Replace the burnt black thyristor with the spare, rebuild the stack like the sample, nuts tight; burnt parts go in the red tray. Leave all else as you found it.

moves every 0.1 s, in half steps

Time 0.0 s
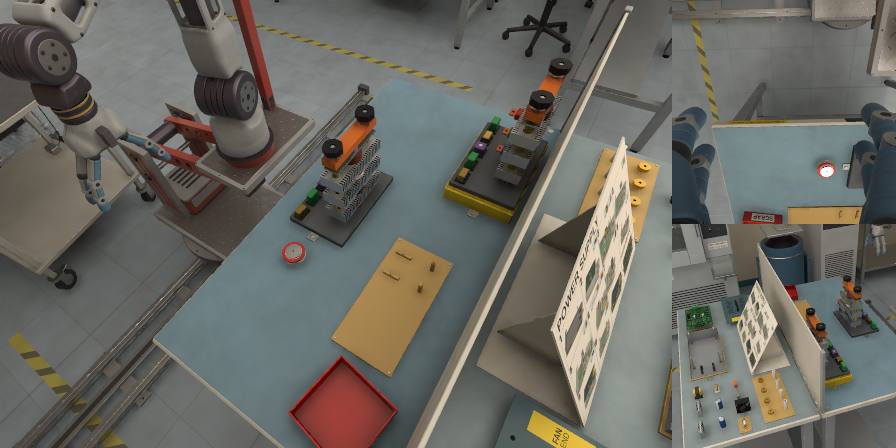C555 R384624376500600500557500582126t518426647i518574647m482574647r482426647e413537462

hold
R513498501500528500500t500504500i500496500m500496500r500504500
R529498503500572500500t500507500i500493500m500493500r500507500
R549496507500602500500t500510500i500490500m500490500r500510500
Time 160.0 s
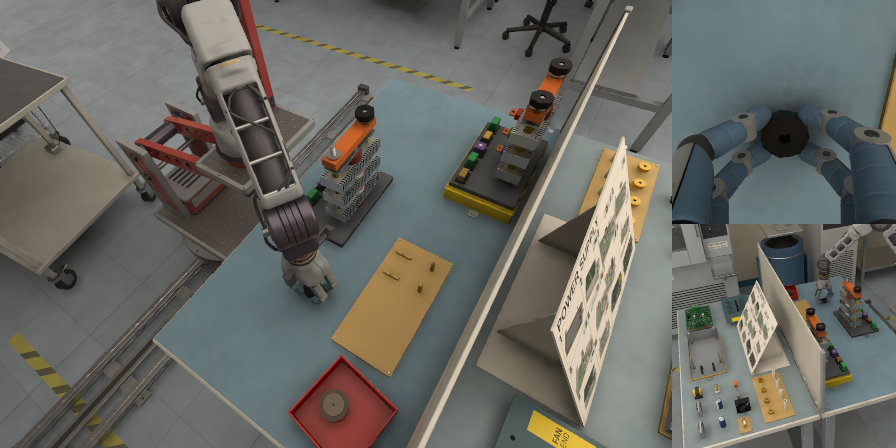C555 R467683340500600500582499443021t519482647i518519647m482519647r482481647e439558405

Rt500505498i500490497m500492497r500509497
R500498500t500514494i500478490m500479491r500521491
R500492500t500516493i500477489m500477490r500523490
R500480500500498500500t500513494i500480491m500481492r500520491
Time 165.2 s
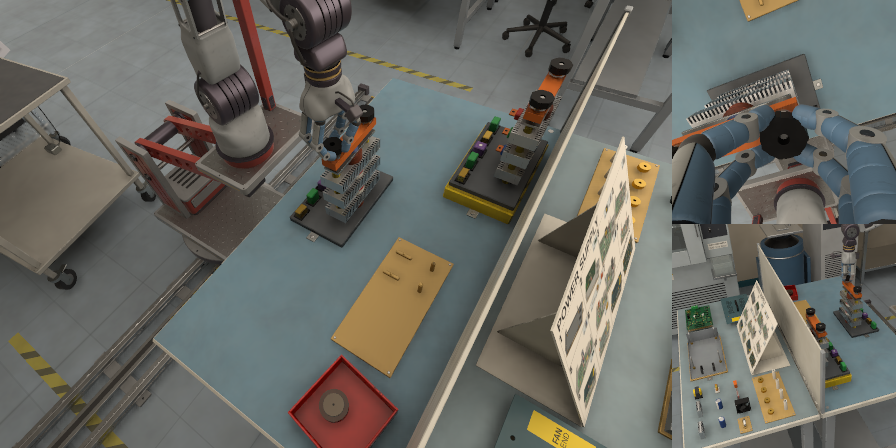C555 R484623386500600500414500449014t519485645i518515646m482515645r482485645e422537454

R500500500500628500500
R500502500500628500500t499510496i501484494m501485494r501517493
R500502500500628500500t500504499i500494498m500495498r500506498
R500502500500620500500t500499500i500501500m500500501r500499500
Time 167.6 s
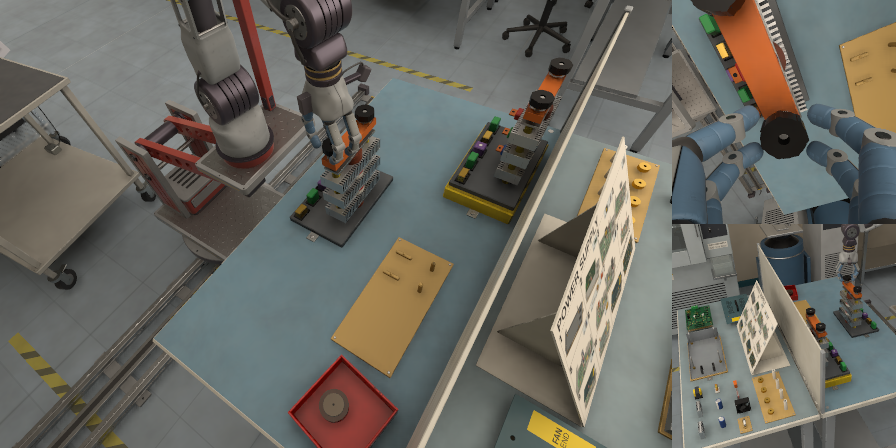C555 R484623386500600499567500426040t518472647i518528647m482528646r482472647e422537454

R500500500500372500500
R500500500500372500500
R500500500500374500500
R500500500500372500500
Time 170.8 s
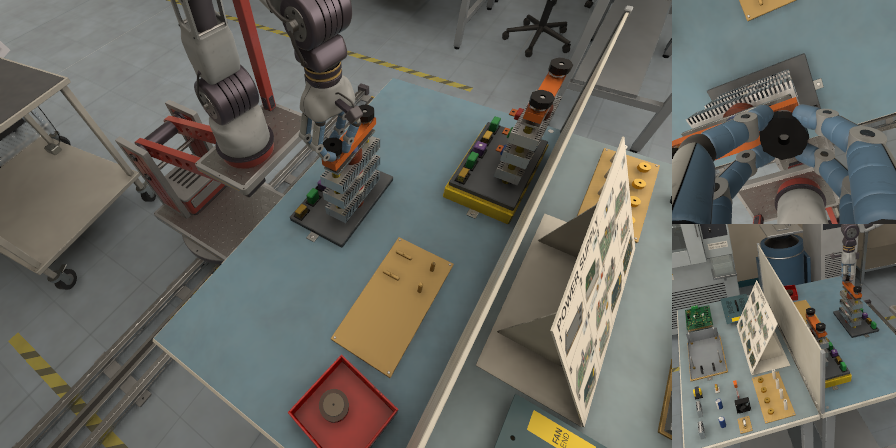C555 R484624386500600500414500449015t519484646i518515646m482516645r482485646e422537454

R500498500500628500500
R500498500500628500500t499509496i500487495m500487495r500513495
R500498500500628500500t500503499i500495499m500496499r500504499
R500498500500620500500t500499500i500501500m500501500r500499500
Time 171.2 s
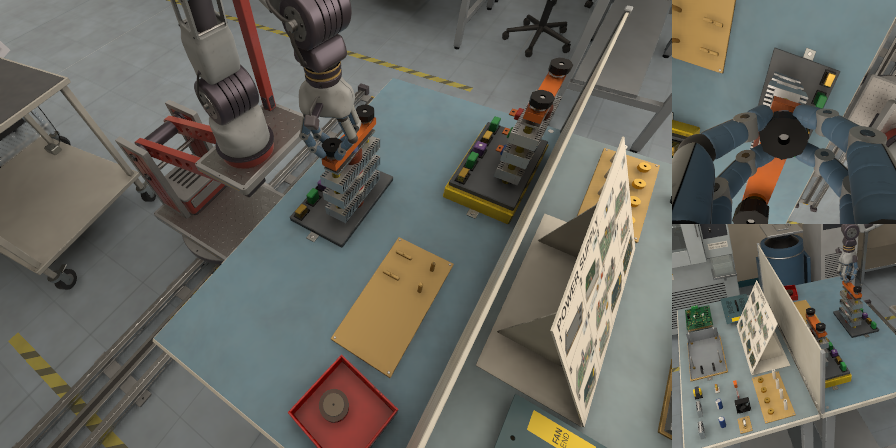C555 R484624386500600500407500535017t519484646i518516646m482517646r482484646e422537454

R500498500500578500500
R500500500500532500500t500499500
Ri500500499m500501500r500499500
Rt500497500i500503500m500503500r500497500
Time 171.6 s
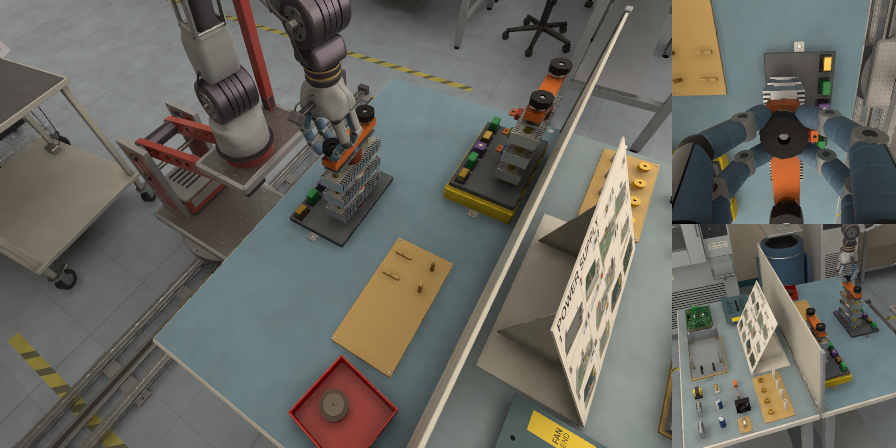C555 R484624386500600500418500557020t519482646i518517646m482518646r482483646e422537454

Rt500493500i500508500m500508500r500492500
Rt499489500i500512500m500511500r500488500
Rt499493500i500510500m500508500r500489500
R500500500500468500500i500505500m500504500r500495500
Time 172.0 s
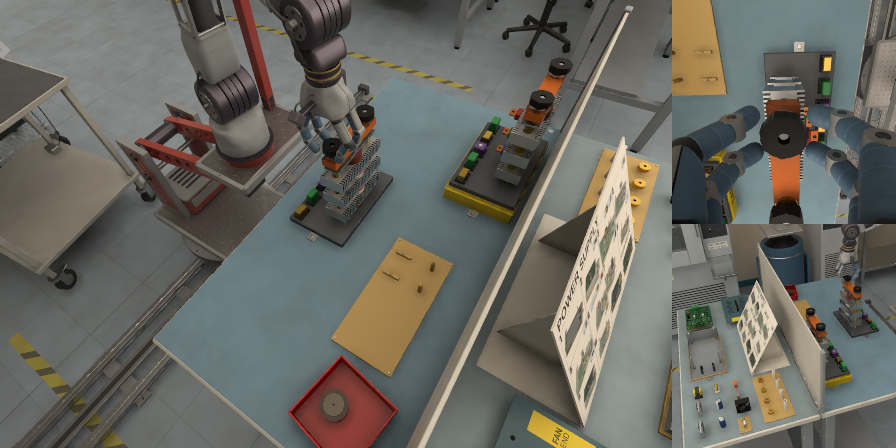C555 R484624386500600500417500555040t518472646i518528646m482528646r482472646e422537454

R500500500500420500500
R500500500500386500500i500499500
R500500500500376500500
R500500500500372500500
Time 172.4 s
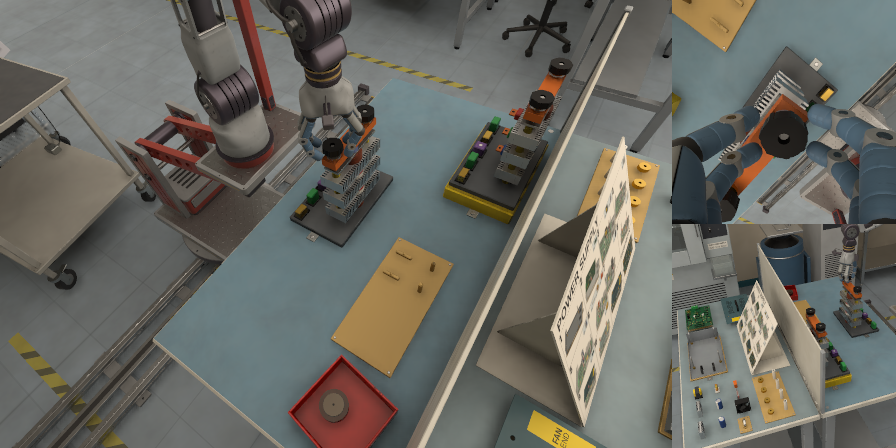C555 R484624386500600500402500481040t518472646i518528646m482528646r482472646e422537454

R500500500500372500500
R500500500500372500500
R500500500498372499500
R500500500498372499500
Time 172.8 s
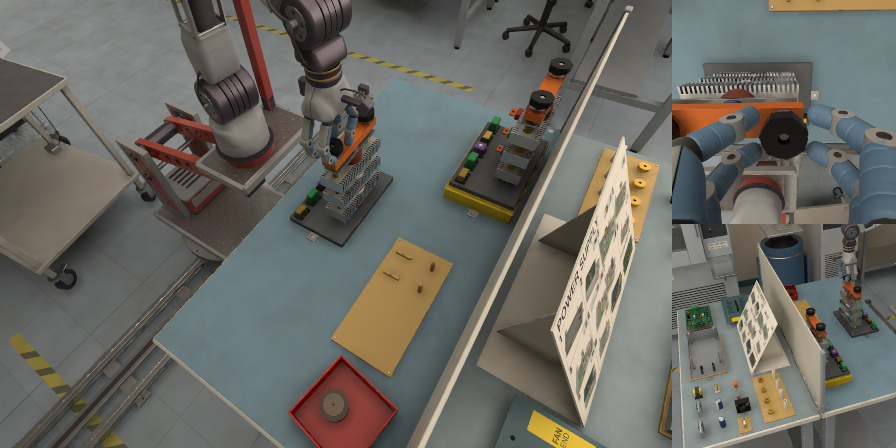C555 R484624386500600499454500411040t518472646i518528646m482528646r482472646e422537454

R500500500500372500500
R500500500500374500500
R500500500500374500500
R500500500500372500500
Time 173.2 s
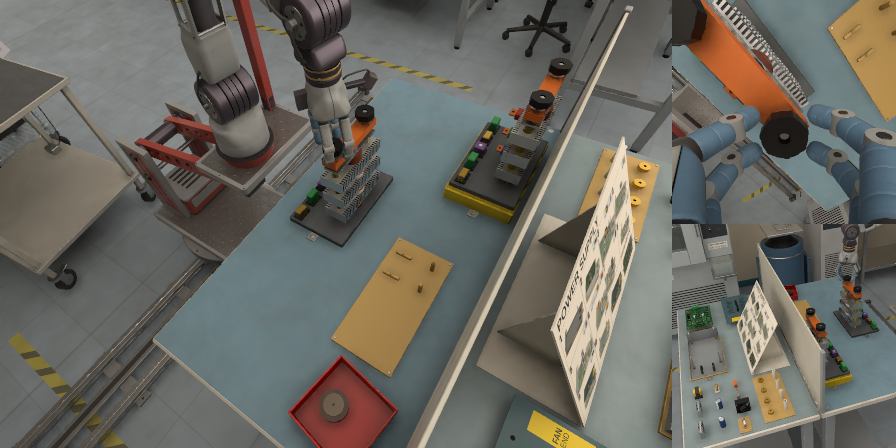C555 R484624386500600500541500409040t518472646i518528646m482528646r482472646e422537454

R501500498500372500500
R500500500500372500500
R500500500500372500500
R500500500500372500500
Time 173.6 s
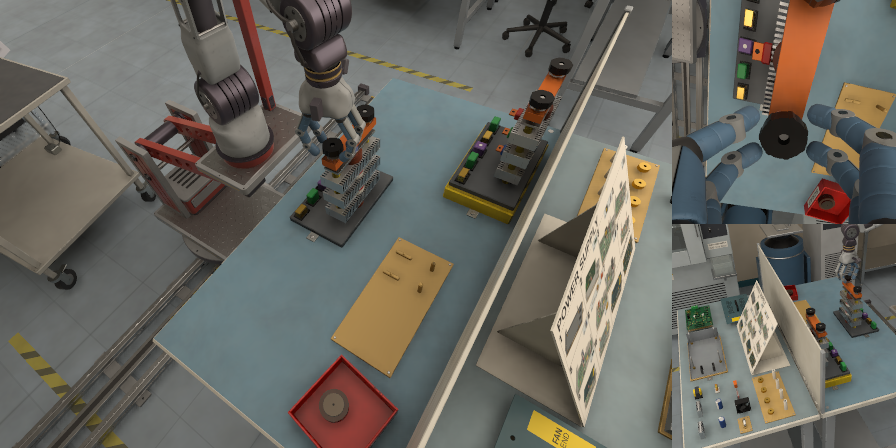C555 R484624386500600500597500475040t518472646i518528646m482528646r482472646e422537454

R500500500500374500500
R500500500500374500500
R500500500500372500500
R500500500500372500500
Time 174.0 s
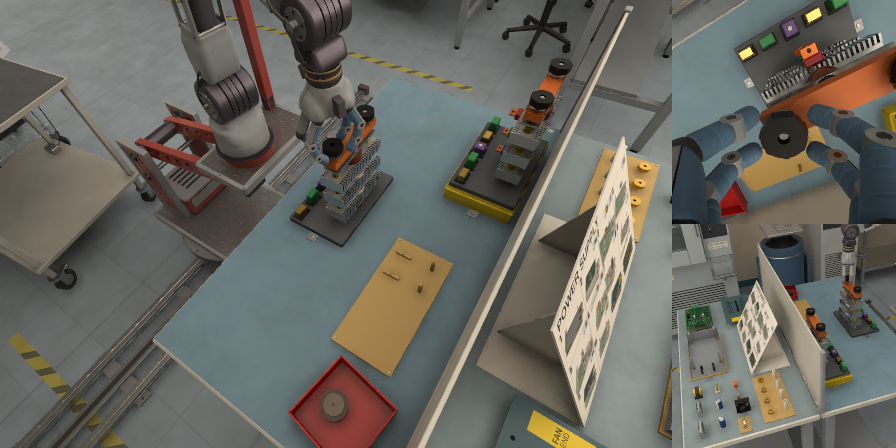C555 R484624386500600500580500560040t518472646i518528646m482528646r482472646e422537453

R500500500498372499500i500501500m500501500
R500500500498372499500t500503500i500497500m500497500r500503500
R500500500500372500500t500507500i500494500m500494500r500507500
R500500500500404500500t500510500i500490500m500490500r500510500
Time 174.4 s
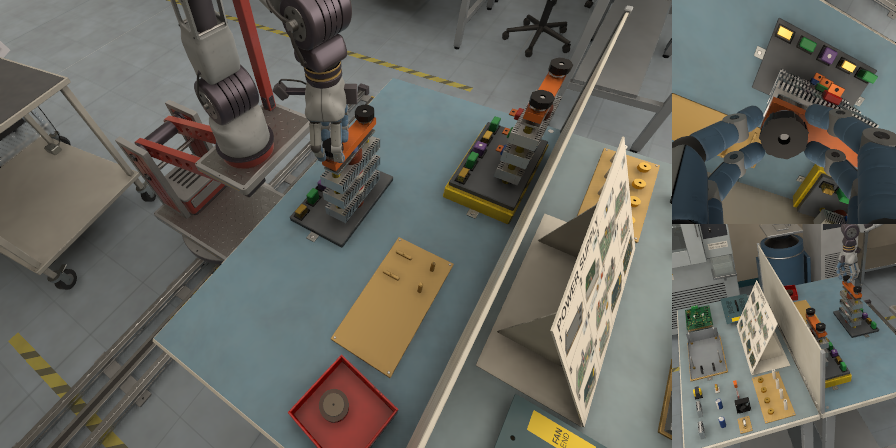C555 R484624386500600500504500600032t518477646i518525646m482525646r482475646e422537454

R500500500500452500500t500501500i500496500m500496500r500504500
R500500500500518500500t500509497i500487496m500487496r500513496
R500500500500578500500t500521491i500472487m500472487r500529487
R500500500500616500500t500532484i500459476m500459476r500542475
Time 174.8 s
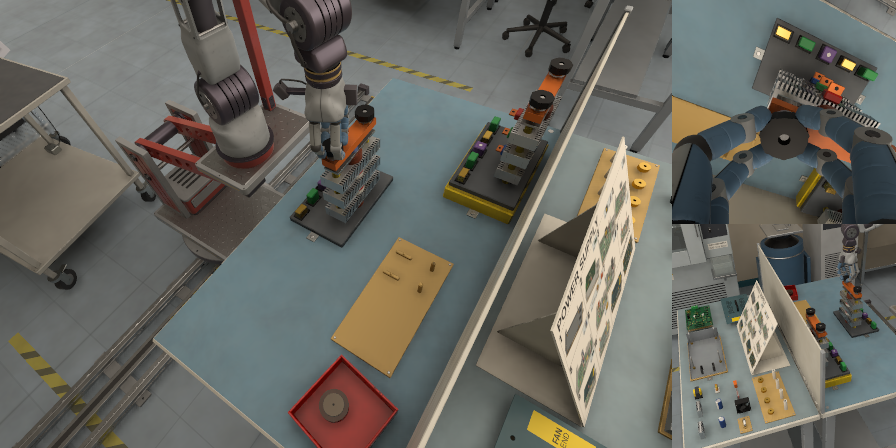C555 R484624386500600500527500596017t519483645i518516644m482517645r482484645e422537453

R500498500500626500500t500530483i500459474m500459475r500541474
R500498500500628500500t499530483i500460475m500460475r500539475
R500498500500628500500t499528484i500461476m500461476
R500496500500628500500t498525486i500463477m500462477r500537477
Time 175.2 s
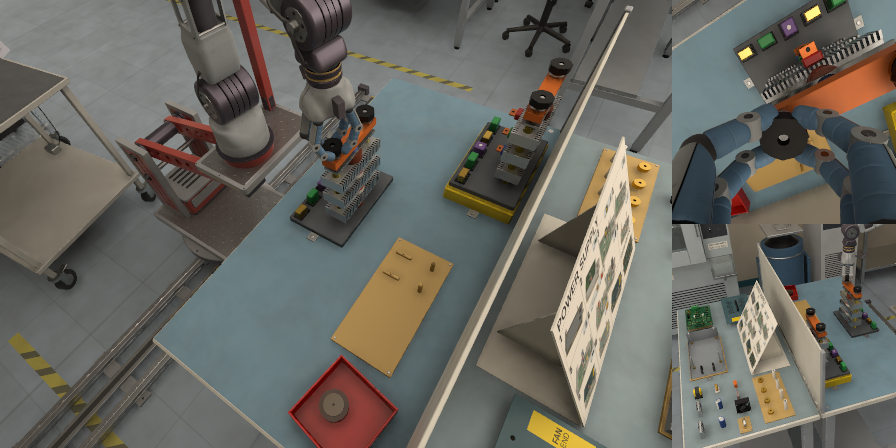C555 R484624386500600500592500539010t521488644i518514644m482515644r482486644e422537454

R500496500500628500500t498523487i500464478m500464478r500536478
R500496500500628500500t497521488i500466480m500466480r500534480
R498498499503628499500t498520489i500468482m500467482r500533481
R500498500503628499500t498519490i500469483m500468483r500532482
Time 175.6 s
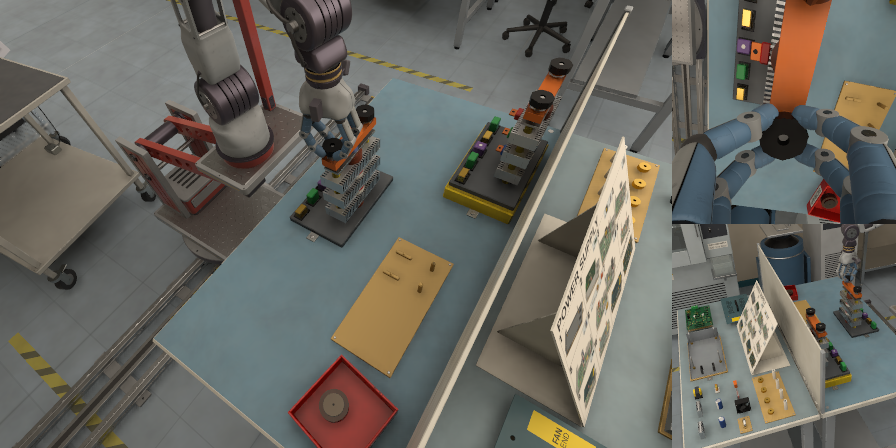C555 R484624386500600500588500452010t521488644i518515644m482515644r482485644e422537454

R500498500500628500500m500469483r500531483
R500498500500628500500t497518491i500470484m500469484r500530484
R500498500500628500500m500470484
R500498500503628499500
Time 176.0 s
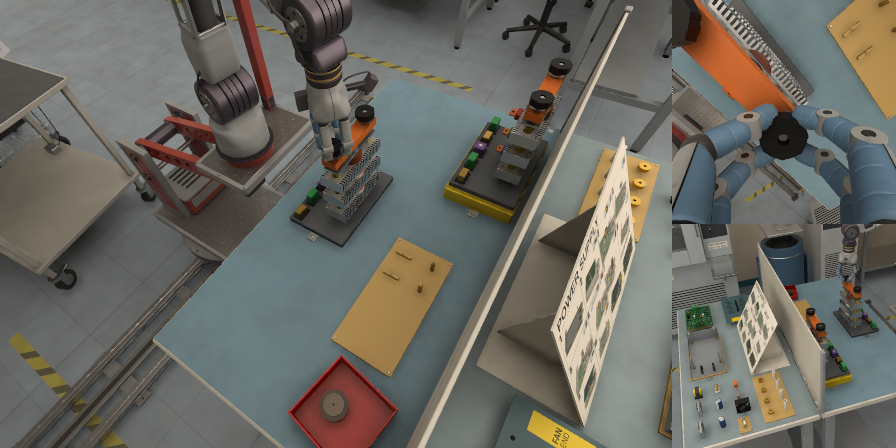C555 R484624386500600499517499402011t520488644i518514644m482516645r482485645e422537454

R500498500501628498500t498518491i500471485m500471485r500529485
R500498500500628500500t498517491i500472485
R500498500500628500500i500473486m500472486r500528485
R500498500500628500500t498517492r500528486
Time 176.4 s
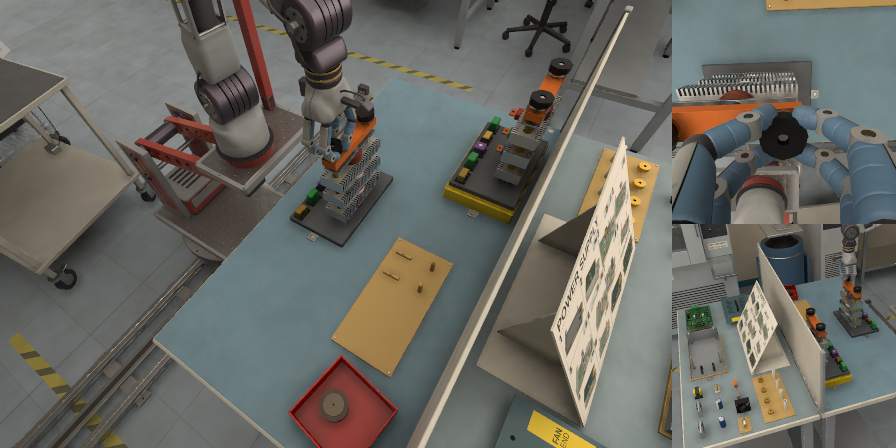C555 R484624386500600500434500425011t521488644i518515644m482516645r482485645e422537453

R502498501500628500500t498516492m500473487r500527486
R502498501500628500500
R500498500500628500500i500474487
R500498500498628499500t499512494i500478490m500477489r500523489
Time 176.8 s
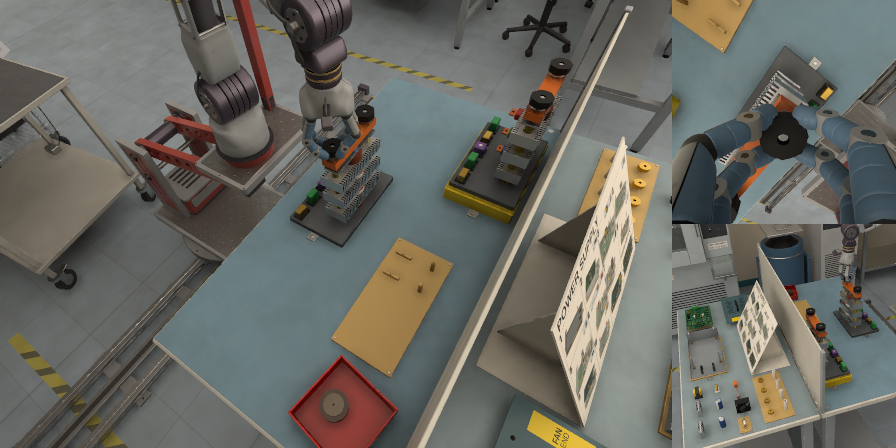C555 R484624386500600500400500505011t521488644i518515645m482516645r482485645e422537453

R500498500500628500500t499501499i500492497m500491497r500508497
R500498500500596500500t498488502i500508501m500507501r500492501
R501498498500548500500t498485503i500513502m500512502r500488502
Rt497484502i500514502m500513502r500487502
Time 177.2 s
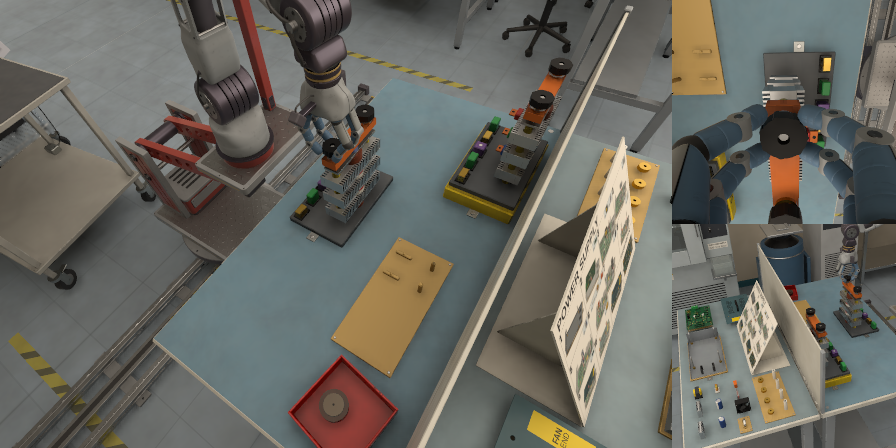C555 R484624386500600500417500556030t519476647i518522646m482523646r482477646e422537453

Ri500511501r500489501
Rt499498500i500504500m500503500r500496500
R499500502500468500500t500501500i500500499r500500499
R499500502500420500500i500498500r500502500
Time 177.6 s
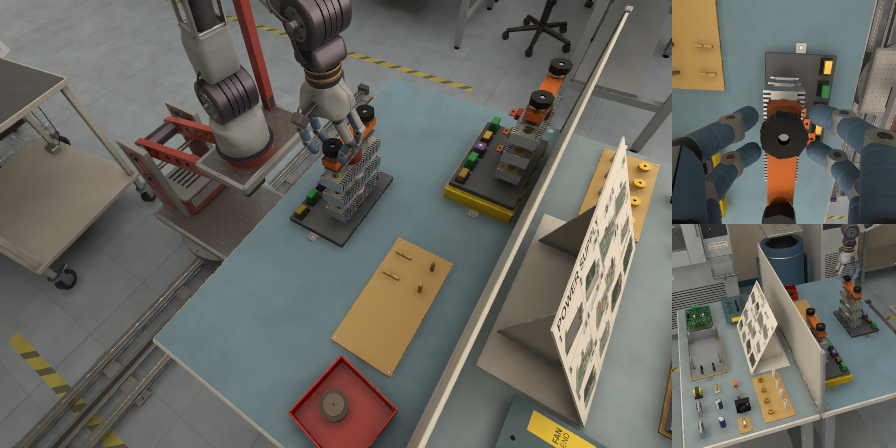C555 R484624386500600500410500544041t518471647i518529646m482528647r482471646e422537453

R500500500500386500500i500499500
R500502500500376500500
R500500500500374500500
R500500500500372500500
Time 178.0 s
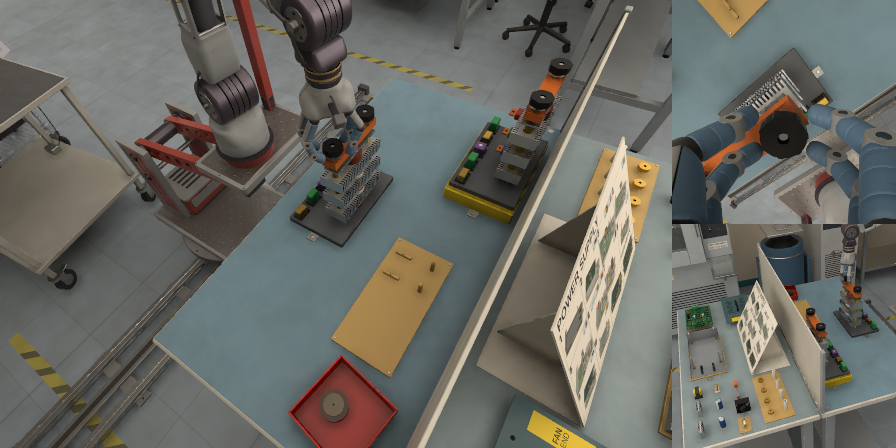C555 R484624386500600500409500460040t518472647i518528646m482528647r482472647e422537453

R500500500500372500500
R500500500500372500500
R500500500500372500500
R500500500501372498500
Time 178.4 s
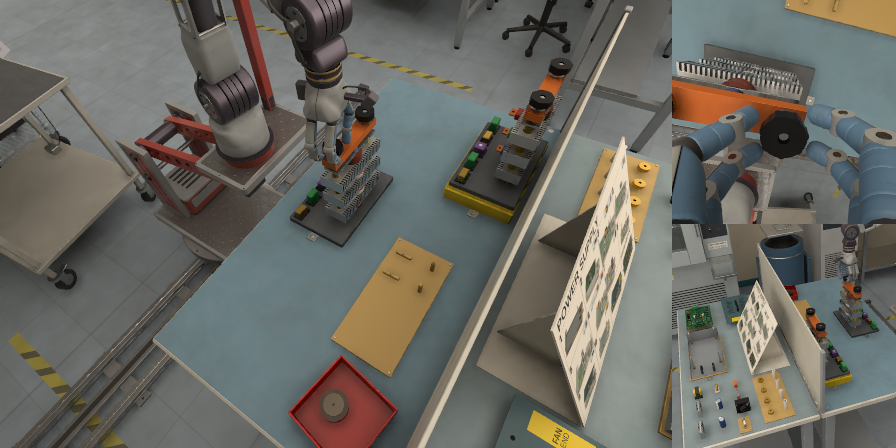C555 R484624386500600500475500403040t518472647i518528646m482528647r482472647e422537453

R500500500501372498500
R500500500500372500500
R500500500498372499500
R500500500500374500500
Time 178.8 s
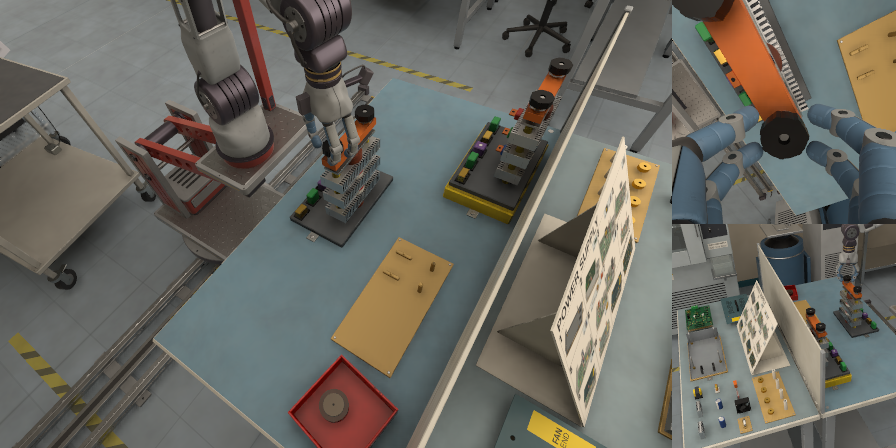C555 R484624386500600500560499420040t518472647i518528646m482528647r482472647e422537454

R500500500500374500500
R503502499500372500500
R500500500500372500500
R500500500500372500500
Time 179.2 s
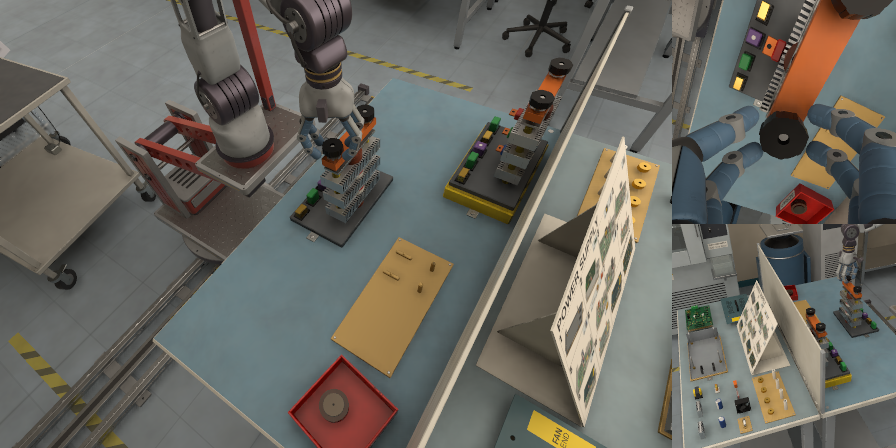C555 R484624386500600500600500497040t518472647i518528646m482528647r482472647e422537453

R500498500500372500500
R500500500500372500500
R500500500500372500500
R500500500500372500500t500501500r500501500
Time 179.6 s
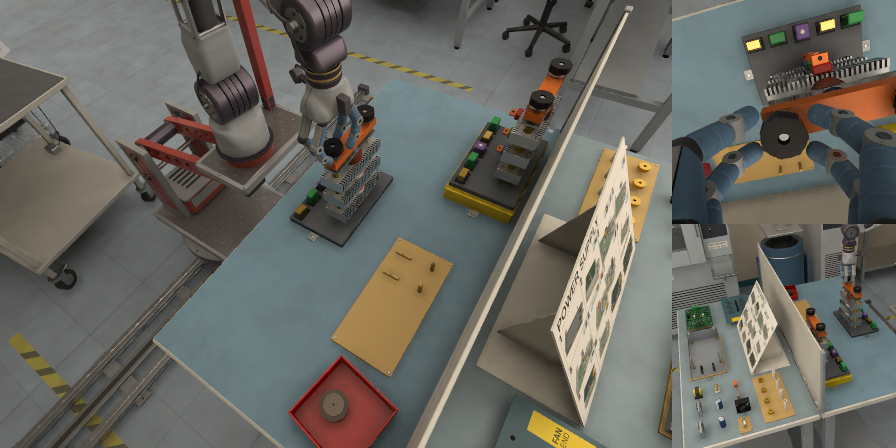C555 R484624386500600500564500576040t518472647i518528646m482528647r482472647e422537453

R500500500498374499500t500504500i500497500m500496500r500504500
R500500500498374499500t500508500i500493500m500493500r500508500
R500500500500404500500t500510500i500490500m500490500r500510500
R500500500500452500500t500505500i500490500m500495500r500506500
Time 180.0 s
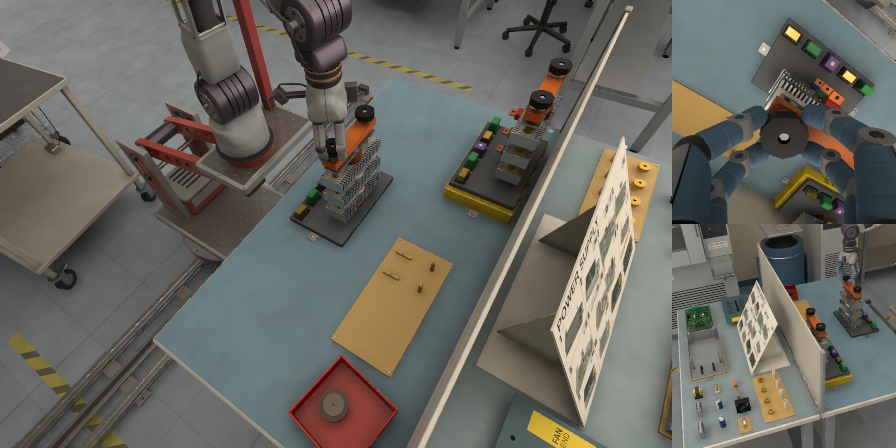C555 R484624386500600500495500600025t518480647i518521646m482521647r482480647e422537453

R500500500500518500500t500505500i500495500m500495500r500506500
R500500500500578500500t500502499i500499499m500498499r500502499
R500500500500614500500t500515494i500483492m500480492r500520491
R500500500500626500500t500525488i500468483m500467483r500533482
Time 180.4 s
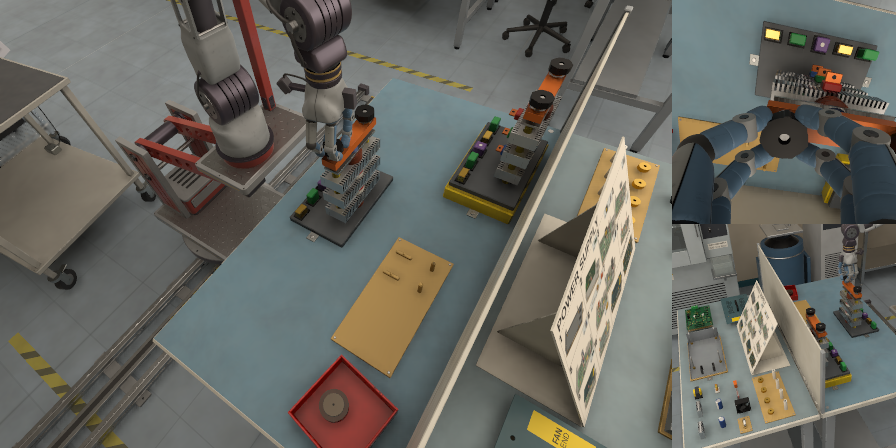C555 R484624386500600500548500588016t518484646i518516645m482516645r482485645e422537454

R500500500500628500500t500526486i500465480m500465480r500535479
R500498500500628500500t500521490i500472486m500471485r500529485
R500498500500628500500t500521490i500471485m500471485r500530484
R500498500501628498500t499519491i500472486m500472486r500528485
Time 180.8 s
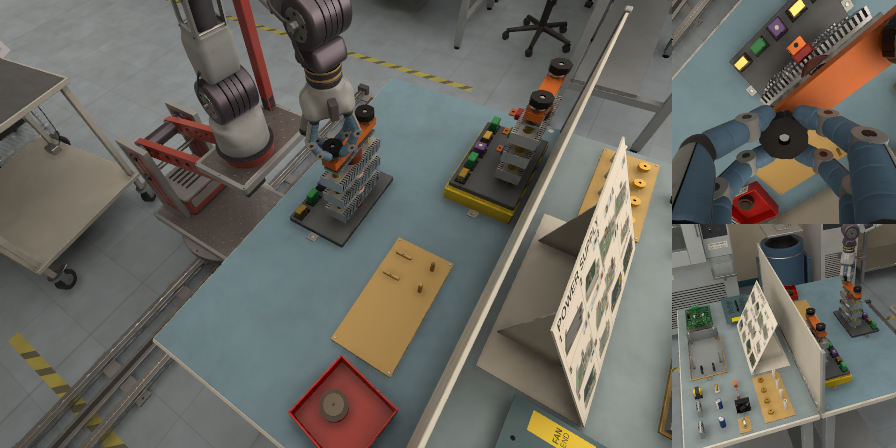C555 R484624386500600499599500517013t519486645i518515645m482515645r482486645e422537454

R500498500501628498500t499518491i500474487m500474486r500527486
R500498500500628500500t499517492i500475488m500475488r500526487
R500498500502628501500i500476489m500476488r500525488
R500498500500628500500t499516492
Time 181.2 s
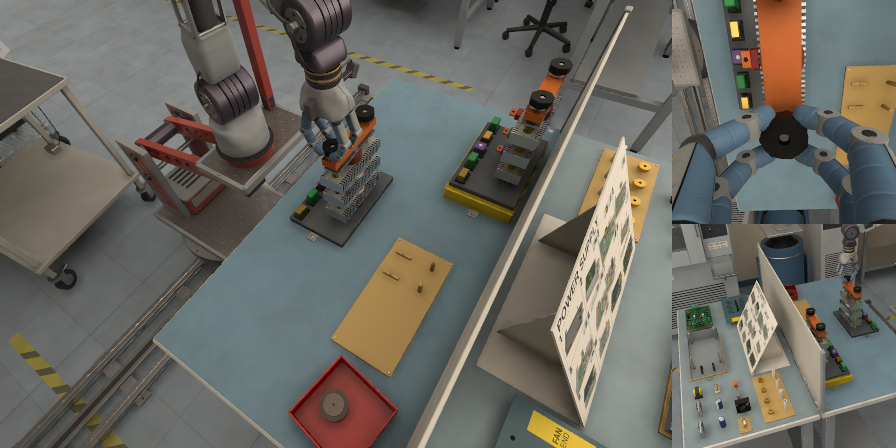C555 R484624386500600500575500434014t519486645i518515645m482515645r482486645e422537453

R500498500500628500500r500524488
R500498500500628500500i500477489m500477489
R500498500500628500500t499516493r500524489
R500498500500628500500
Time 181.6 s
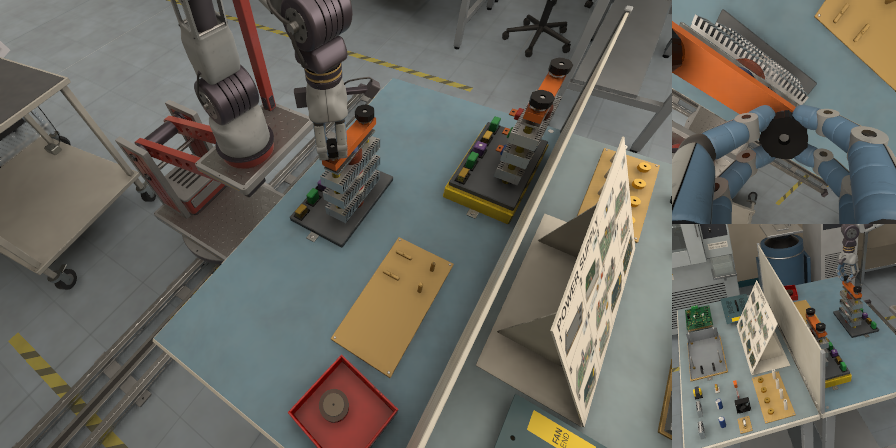C555 R484624386500600500495500400014t519485645i518515645m482515645r482486645e422537453

R500498500500628500500
R500498500500628500500
R500498500500628500500i501478490m500478490r501523489
R500498500500628500500
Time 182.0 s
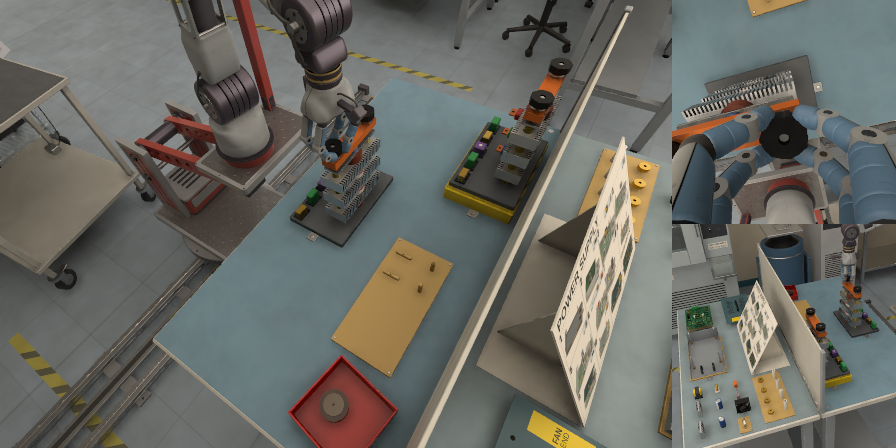C555 R484624386500600500419500442014t519485645i518515645m482515645r482486645e422537453

R500498500500628500500t499515493i501479491m501479490r501522489
R500498500500628500500i501480491m501480490r501521490
R500498500500628500500t500507497i500490496m500490496r500510496
R500498500500626500500t501500500i500499500m500499500r500501500
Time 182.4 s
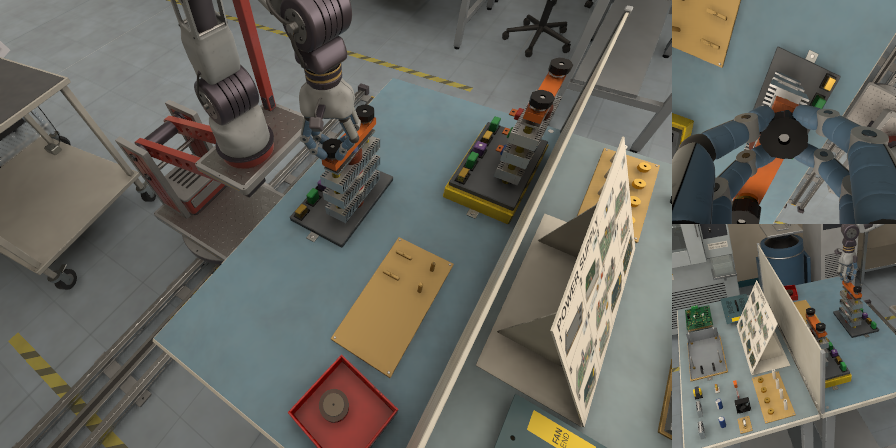C555 R484624386500600500404500527015t519485645i518516645m482515645r482485645e422537453

R500498500500596500500t500499500i500501500m500501500r500499500
R500498500500550500500
Rt499500500r500500499
Rt500499500i500501500m500501500r500499500
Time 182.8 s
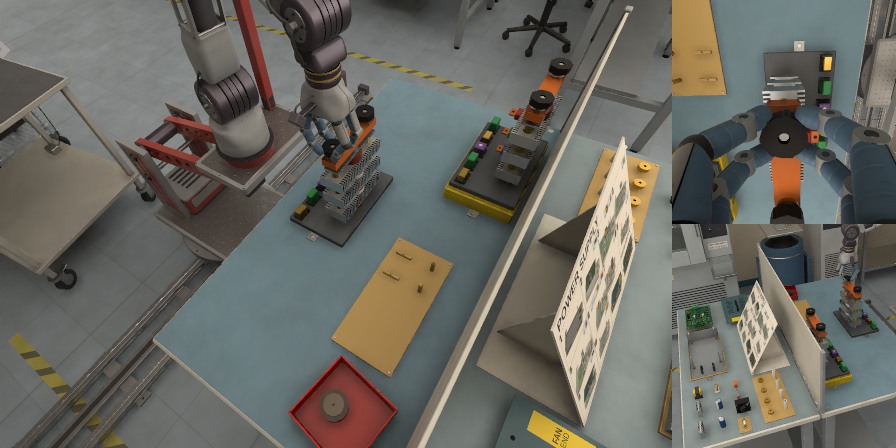C555 R484624386500600500418500557019t519483646i518517645m482517646r482483646e422537454

Rt500495500i500505500m500505500r500494500
Rt500489500i500511500m500511500r500488500
Rt500489500i500513500m500511500r500487500
R500500500500492500500t500494501i500507501m500507501r500493501
